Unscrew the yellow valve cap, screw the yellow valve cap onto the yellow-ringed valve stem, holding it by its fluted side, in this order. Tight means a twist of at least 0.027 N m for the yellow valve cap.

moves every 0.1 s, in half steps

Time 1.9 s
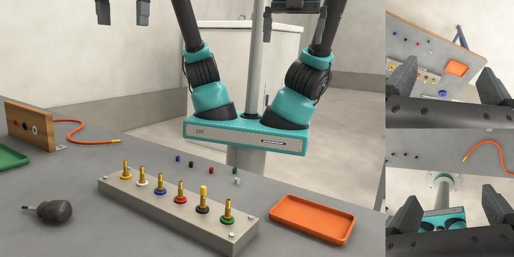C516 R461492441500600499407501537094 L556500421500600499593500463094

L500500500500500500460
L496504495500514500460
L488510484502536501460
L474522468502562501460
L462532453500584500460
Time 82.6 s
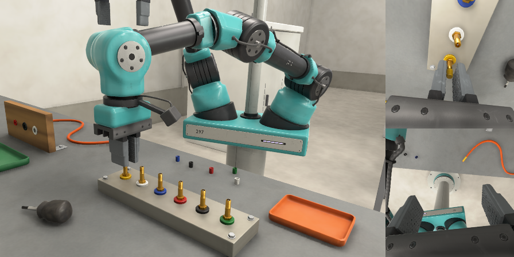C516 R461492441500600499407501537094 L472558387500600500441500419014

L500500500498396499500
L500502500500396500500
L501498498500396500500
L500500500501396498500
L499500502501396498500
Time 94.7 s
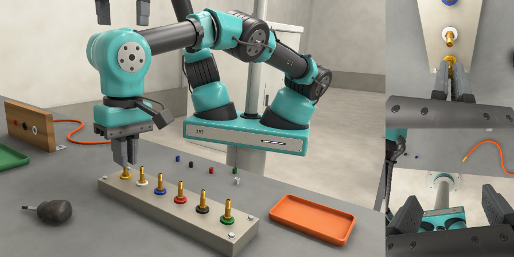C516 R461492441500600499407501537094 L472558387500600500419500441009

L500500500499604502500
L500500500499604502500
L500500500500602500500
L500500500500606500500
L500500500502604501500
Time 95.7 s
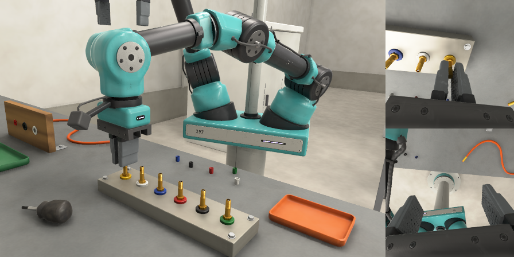C516 R461492441500600499407501537094 L472558387500600500424500565009

L500500500500486500500
L500500500500452500500
L500500500500416500500
L500500500500398500500
L500500500500396500500
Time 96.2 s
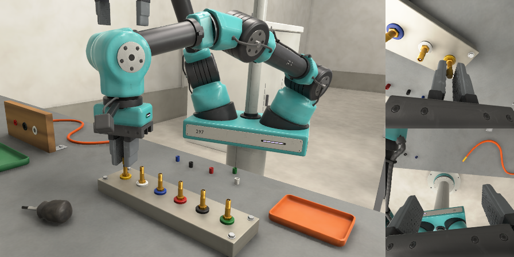C516 R461492441500600499407501537094 L472558387500600500401500517014

L500500500500396500500
L500500500501396498500
L500500500501396498500
L500500500501396498500
L500500500500396500500
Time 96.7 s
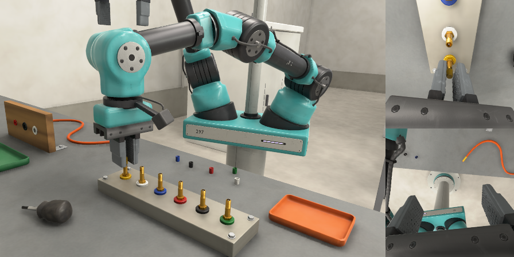C516 R461492441500600499407501537094 L472558387500600500432500427014

L500502500500396500500
L500500500501396498500
L500500500501394498500
L500500500501396498500
L500500500500396500500
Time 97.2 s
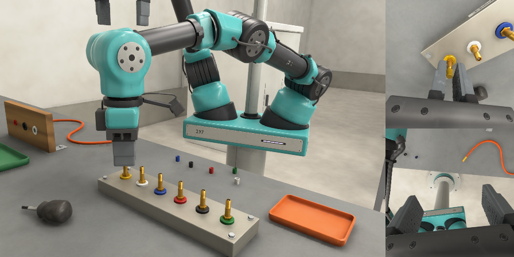C516 R461492441500600499407501537094 L472558387500600500523500403014

L500500500498396499500
L500498500501398498500
L500500500501396498500
L500500500500396500500
L500500500500396500500
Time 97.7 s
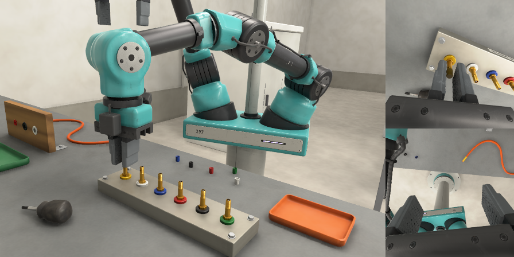C516 R461492441500600499407501537094 L472558387500600500594500466014

L500500500501396498500
L500500500501396498500
L500500500500396500500
L500500500500398500500
L500500500500396500500
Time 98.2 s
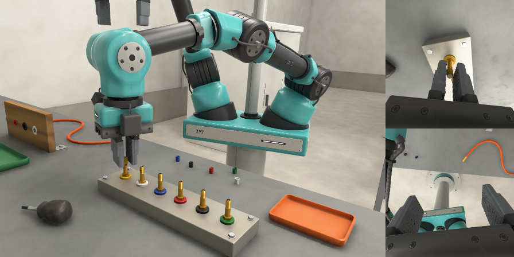C516 R461492441500600499407501537094 L472558387500600500581500559014

L500500500499394497500
L500500500501396498500
L500500500500396500500
L501500498498398499500
L500500500501398498500
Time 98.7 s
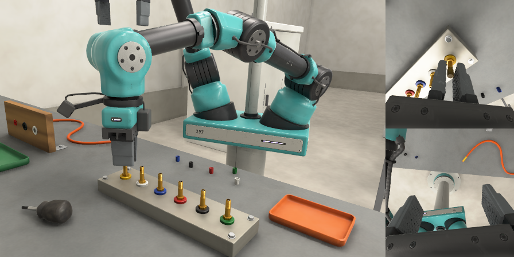C516 R461492441500600499407501537094 L472558387500600500495500600014

L499500502500424500500
L500500500500466500500
hold
L500502500500500500500
hold
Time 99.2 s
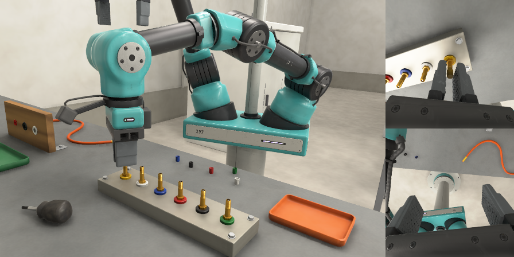C516 R461492441500600499407501537094 L472558387500600500461500592014

L500500500500500500495
L500500500500502500500
L500500500500506500497
L500500500500532500500
L500500500500572500500
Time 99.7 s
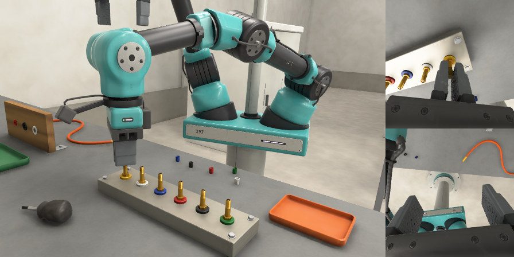C516 R461492441500600499407501537094 L472558387500600500471500596009

L500500500499598502500
L500500500499602502500
L500500500500604500500
L500500500500604500500
L500500500500604500500
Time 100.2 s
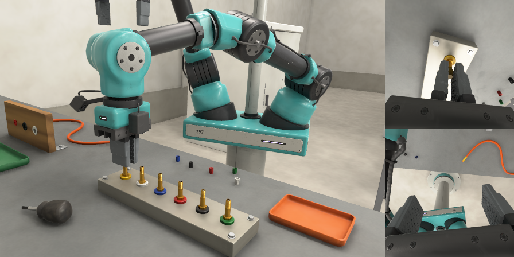C516 R461492441500600499407501537094 L472558387500600500561500579009

L500500500500604500500
L500500500502606501500
L500500500501606503500
L500500500499604502500
L500500500500606500500
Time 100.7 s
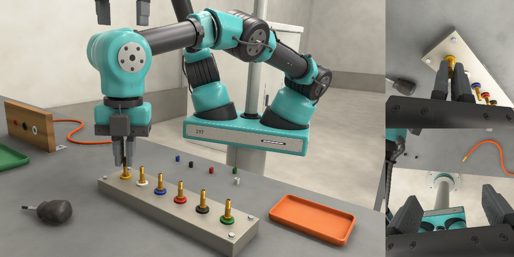C516 R461492441500600499407501537094 L472558387500600500600500503009

L500500500500604500500
L500500500499606502500
L500500500499606502500
L500500500500602500500
L500500500500604500500
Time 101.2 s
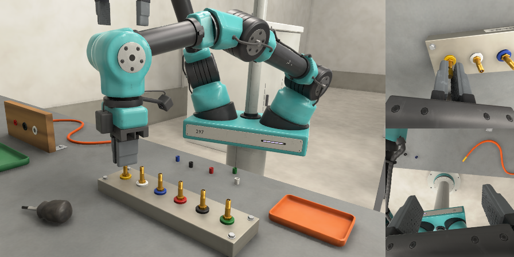C516 R461492441500600499407501537094 L472558387500600500549500413009

L500500500500604500500
L500500500500604500500
L500500500500604500500
L500500500499606502500
L500500500499604502500
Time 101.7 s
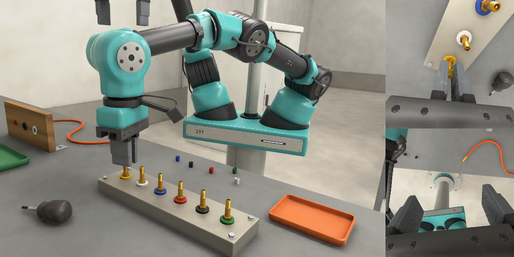C516 R461492441500600499407501537094 L472558387500600500464500407010

L500500500500606500500
L500500500500606500500
L500500500500604500500
L500500500500604500500
L500500500502604501500
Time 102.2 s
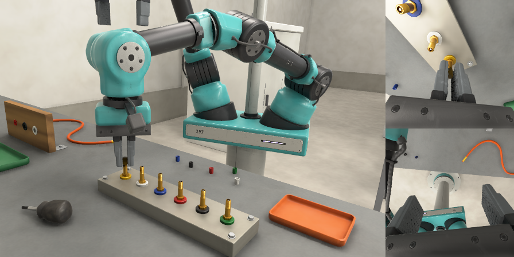C516 R461492441500600499407501537094 L472558387500600500401500488010

L500500500501606503500
L500500500499604502500
L500500500500590500500
L500500500500554500500
hold
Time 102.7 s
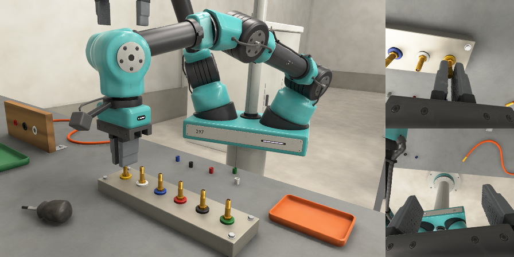C516 R461492441500600499407501537094 L472558387500600500424500565009

hold
L500500500500500500507
hold
hold
hold
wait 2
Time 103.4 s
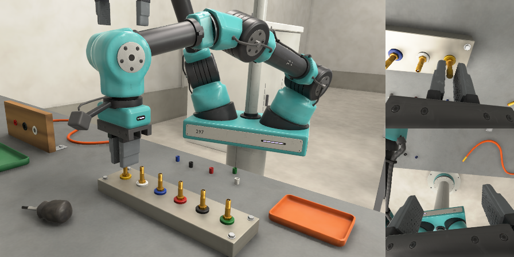C516 R461492441500600499407501537094 L472558387500600500424500565016

L500484500500500500540
L504462502500500500540
L509438505500500500540
L516422508500500500540
L522412514500500500540
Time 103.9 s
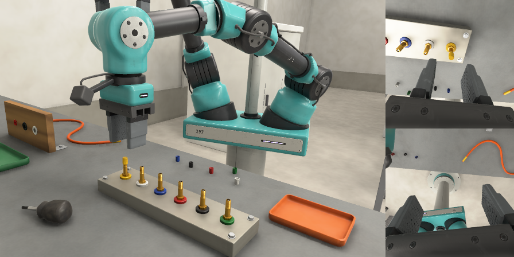C516 R461492441500600499407501537094 L474546388500600500424500565047

L527408517500500500540
L527422517500500500538
L522442514
L511470508
hold
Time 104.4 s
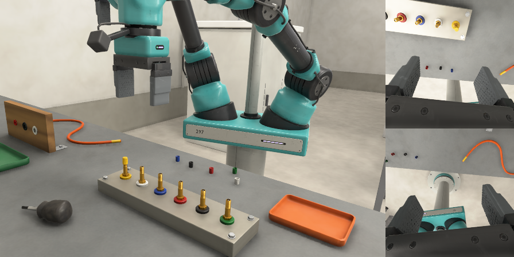C516 R461492441500600499407501537094 L480528392500600499424500565092

hold
hold
hold
hold
hold
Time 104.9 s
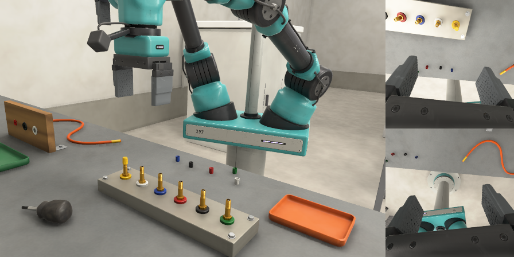C516 R461492441500600499407501537094 L480528392500600500424500565094

hold
hold
hold
hold
hold
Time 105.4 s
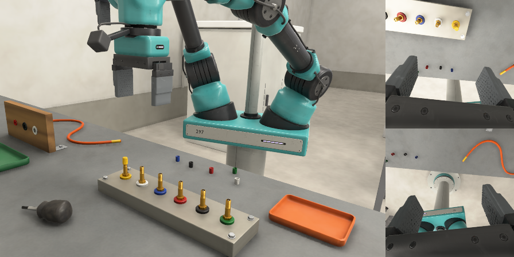C516 R461492441500600499407501537094 L480528392500600500424500565094

done
